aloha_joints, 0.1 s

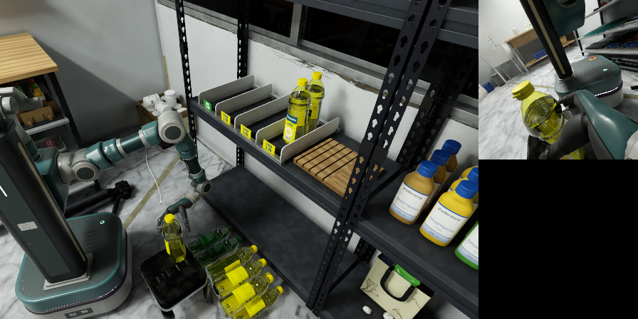R joints -3 112 -90 99 -30 76 62, -95 -432 357, -85 23 -48, 27 96 -1, 96, tips 15 -12 123, 21 104 125, 4 106 125, -13 107 122, -28 105 102. Torso joints 137. Base. Camera -889 -469 1360, 74 -22 -64, -27 -96 1
[-0.058, 1.960, -1.569, 1.736, -0.531, 1.327, 1.089, 1.00, 0.015, -0.012, 0.123, 0.021, 0.104, 0.125, 0.004, 0.106, 0.125, -0.013, 0.107, 0.122, -0.028, 0.105, 0.102, 0.137, 0.000, 0.000, 0.000]

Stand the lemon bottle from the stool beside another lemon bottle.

[-0.018, 1.930, -1.745, 1.588, -0.252, 1.415, 0.946, 1.00, 0.015, -0.011, 0.123, 0.021, 0.106, 0.125, 0.004, 0.106, 0.125, -0.013, 0.107, 0.122, -0.028, 0.105, 0.102, 0.137, 0.000, 0.000, 0.000]
